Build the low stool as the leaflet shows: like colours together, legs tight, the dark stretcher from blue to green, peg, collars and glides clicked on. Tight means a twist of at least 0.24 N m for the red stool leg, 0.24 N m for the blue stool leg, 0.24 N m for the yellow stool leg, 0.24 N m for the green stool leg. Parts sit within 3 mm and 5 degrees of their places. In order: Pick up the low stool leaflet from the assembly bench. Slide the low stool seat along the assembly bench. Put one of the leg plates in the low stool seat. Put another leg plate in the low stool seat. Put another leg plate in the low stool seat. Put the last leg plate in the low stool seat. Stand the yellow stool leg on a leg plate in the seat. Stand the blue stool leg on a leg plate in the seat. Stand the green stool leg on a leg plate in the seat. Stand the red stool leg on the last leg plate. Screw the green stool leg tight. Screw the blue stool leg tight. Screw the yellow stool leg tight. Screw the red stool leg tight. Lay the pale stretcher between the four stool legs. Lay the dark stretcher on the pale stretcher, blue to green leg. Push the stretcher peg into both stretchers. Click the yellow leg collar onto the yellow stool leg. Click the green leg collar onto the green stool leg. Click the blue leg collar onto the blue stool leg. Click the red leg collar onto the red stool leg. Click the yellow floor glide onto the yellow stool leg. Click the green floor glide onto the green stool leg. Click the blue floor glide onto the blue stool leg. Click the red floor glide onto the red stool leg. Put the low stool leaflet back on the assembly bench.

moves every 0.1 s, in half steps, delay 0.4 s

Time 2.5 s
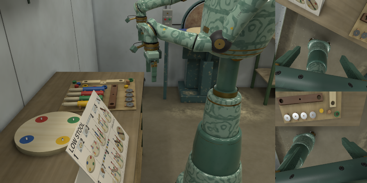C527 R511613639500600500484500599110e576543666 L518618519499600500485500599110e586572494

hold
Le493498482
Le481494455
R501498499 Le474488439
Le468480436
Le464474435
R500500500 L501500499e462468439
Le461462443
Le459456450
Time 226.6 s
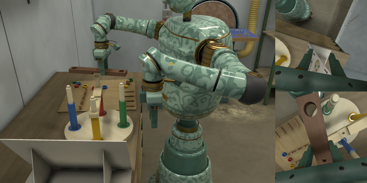C527 R462623541501600501477501403042e464573614 L515623429500600499503499400044e583582409

R499500493
hold
hold
hold
hold
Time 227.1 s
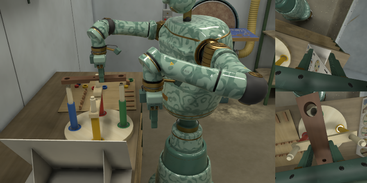C527 R461623520501600501507501400042e463576592 L515623429500600499503499400044e583582409

R500504500
R500512500
R501520499
R501524499
R500526500
R501526501
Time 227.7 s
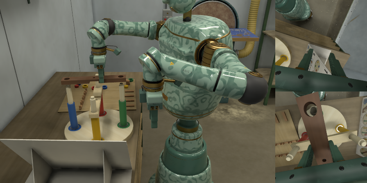C527 R461624520500600500506500400042e463576592 L515622429500600499503499400044e583582409

R501532501
R499538501
R500544500
R501546501
R501544501
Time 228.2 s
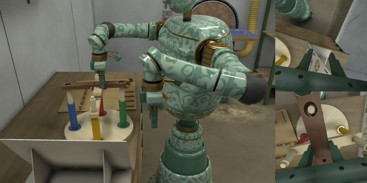C527 R461630520501600500506500400042e462581592 L515623429500600499503499400044e583582409

R499540501
R500528500
R500516500499502501500
hold
R500500503
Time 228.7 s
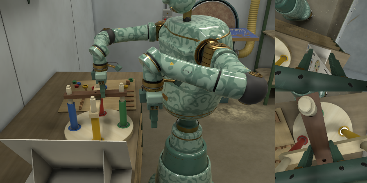C527 R461643520501600500506500400042e462589592 L515623429500600499503499400044e583582409

hold
hold
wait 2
R500502503
R500506503
R499510501
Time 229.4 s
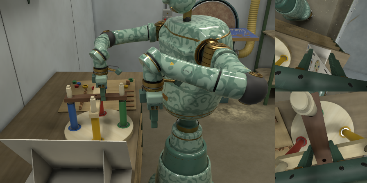C527 R461647520500600500506500400042e463593593 L515623429500600499503499400044e583582409

R499512501
R499512501
R500510503
R499506501
hold
hold
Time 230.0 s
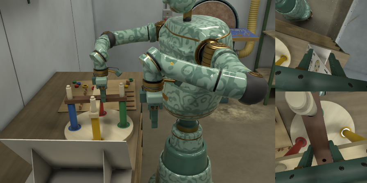C527 R461649520501600500506500400042e463594593 L515623429500600499503499400044e583582409

R499500501500502500513
hold
R501500501
hold
R503496500
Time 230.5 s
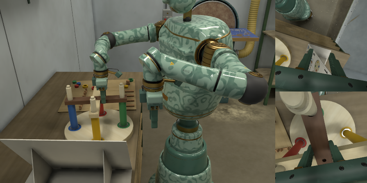C527 R461650520501600500506500400044e463595593 L515623429500600499503499400044e583582409

R500476500
R500452500
R501434501
R501424501
R501418499
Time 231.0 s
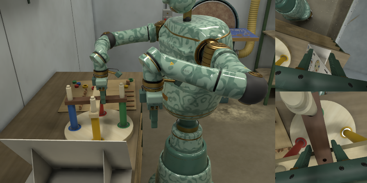C527 R461650520501600500506500400055e463595593 L515623429500600499503499400044e583582409

R503426503
R505450520500504500500
R508478543500508500500
R512506572501514499500
R517526598501522499500
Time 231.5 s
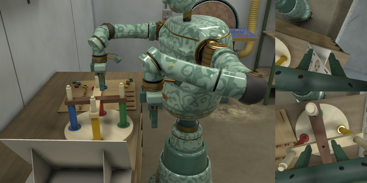C527 R461633520500600500506499400055e462583593 L515622429500600499503499400044e583582409

R520538612501524499500
R522542616500524500481
R521544619501526499500
R523546620501526499500
R523544618501524499500
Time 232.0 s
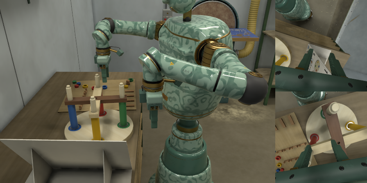C527 R464630538500600500492500400055e462578608 L515623429500600500503500400044e583582409

R523546618503524500500
R521546619503526500500
R520544618501526499500
R523544618501526499500
R523544618503524500500
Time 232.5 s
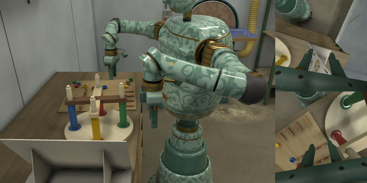C527 R469640567500600499472499404036e472585640 L515623429500600500503500400044e583582409

R521544619503524500500
R522544616500526500500
R522542616500526500500
R522542616501524501500
R520542618501524501500e597482519
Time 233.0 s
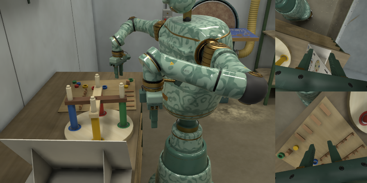C527 R476654602500600500447500415036e498589667 L515622429500600500503500400044e583582409

R520542615503524500500e586486514
R520542612501524499500e572486508
R520538603500522500500e555488502
R515528578501518501500e537494500
R509516550501512501500e518500499
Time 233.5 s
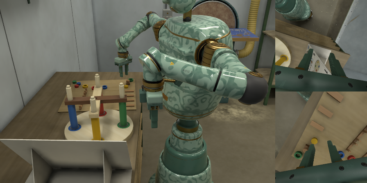C527 R481666634500600500429500430036e529583679 L515623429500600500503500400044e583582409

R504508524e511500500
R501502507
hold
R500498500
R500502500
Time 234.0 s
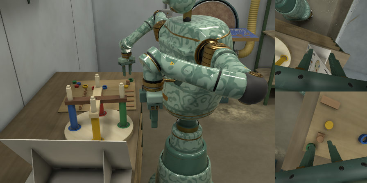C527 R485674656500600500418500442036e542581679 L515622429500600499503499400044e583582409

R500524497
R501544493
R501548496
R500540500
R500528500500500500500
R500516500
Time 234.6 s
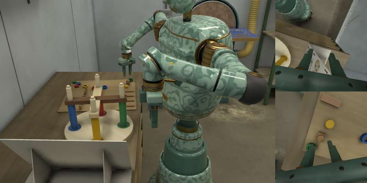C527 R485675656500600500418500442036e541581679 L515622429500600499503499400044e583582409

R501508499
R503502500500500500465
hold
hold
hold
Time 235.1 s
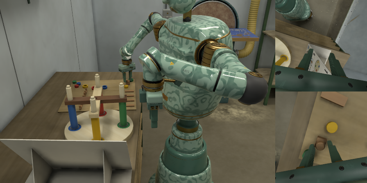C527 R485686655500600500418500442036e534584679 L515622429500600499503499400044e583582409

R499498501
R500486500e511504500
R500472500
R500462500
R500454497
R496448482
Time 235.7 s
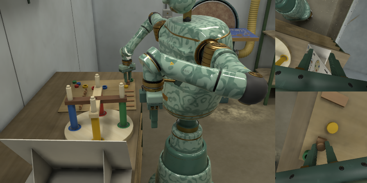C527 R485687655500600500418500442023e534584679 L515622429500600499503499400044e583582409

R492446463
R484440438e490498501
R478432415e469504500
R477430402499498499500e446504497
R477432399e432508494
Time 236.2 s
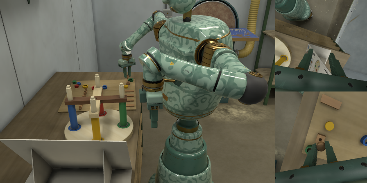C527 R485677654500600500418500442023e540581679 L515622429500600499503499400044e583582409

R474432397499498499500e419516489
R476432395
R476430395500498500500
R476430395500498500500
R476430395499498499500e379514445
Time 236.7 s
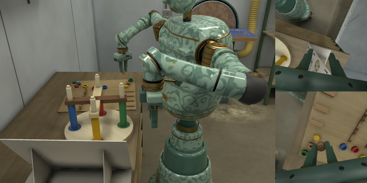C527 R480659634500600500419500442023e530581679 L515622429500600499503499400044e583582409

R474432397
R476430395500498500500
R476432395
R474436394499498499500
R476446392499498499500
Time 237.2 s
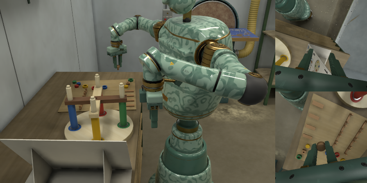C527 R473640606500600500420500441023e502587670 L515622429500600499503499400044e583583409

R473462387
R471480382499498501500
R471492380499498501500
R471498380499498501500
R471508382
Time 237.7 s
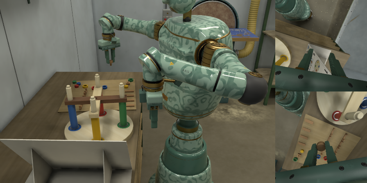C527 R465621575500600501421501439023e475581645 L515623429500600499503499400044e583582409

R473520384
R474544394499498501500
R477564408
R482574433
R489574455
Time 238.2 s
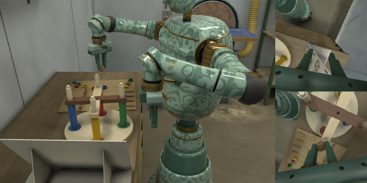C527 R458618546501600501422501438023e463577613 L515623429500600499503499400044e583582409

R495556477496498501500
R499536493
R500518500499500501500
hold
hold
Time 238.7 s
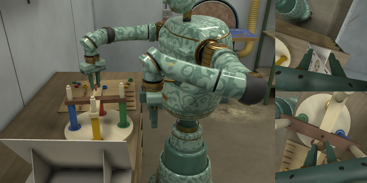C527 R452634520501600502422501437023e462589591 L515623429500600499503499400044e583582409

hold
R500508500
R501516499
R503518500
R501516501
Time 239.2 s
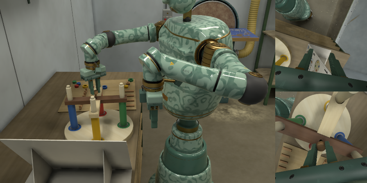C527 R452639519500600500423500437023e463592591 L515623429500600499503499400044e583582409

Re501516499
R500510500
hold
hold
R500512500
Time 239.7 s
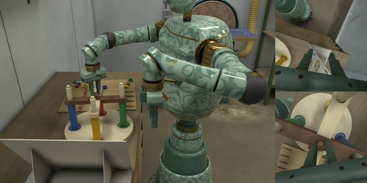C527 R452643519500600500423500437023e463594591 L516622429500600499503499400044e583582409

R500522500
R500526500
R500526500
R500524500
R500516500
R500506500
